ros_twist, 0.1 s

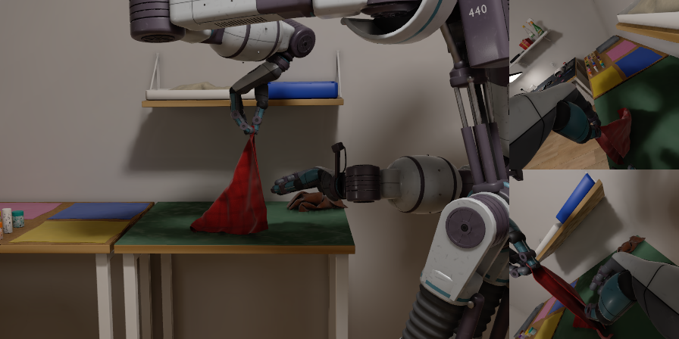R 480 13 888, 83 50 -24, 52 -86 1, 31, tips 22 32 153, 30 83 155, 6 83 154. L 550 50 1041, -5 4 -100, -68 -73 1, 0, tips 22 -48 154, 30 -66 155, 6 -60 154. Base. Camera -784 1398 1202, 69 -71 -14, -72 -70 -1

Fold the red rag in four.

right_twist: {linear: {x: 0.025, y: 0.010, z: -0.005}, angular: {x: 0.00, y: 0.00, z: 0.00}}
right_gripper: {position: 0.031}
right_thumb: {thumb_x: 0.000, thumb_y: 0.000, thumb_z: 0.000}
right_index: {index_x: 0.000, index_y: 0.000, index_z: 0.000}
right_middle: {middle_x: 0.000, middle_y: 0.000, middle_z: 0.000}
left_twist: {linear: {x: 0.000, y: 0.000, z: 0.000}, angular: {x: 0.00, y: 0.00, z: 0.00}}
left_gripper: {position: 0.000}
left_thumb: {thumb_x: 0.000, thumb_y: 0.000, thumb_z: 0.000}
left_index: {index_x: 0.000, index_y: 0.000, index_z: 0.000}
left_middle: {middle_x: 0.000, middle_y: 0.000, middle_z: 0.000}
cmd_vel: {linear: {x: 0.000, y: 0.000}, angular: {z: 0.00}}
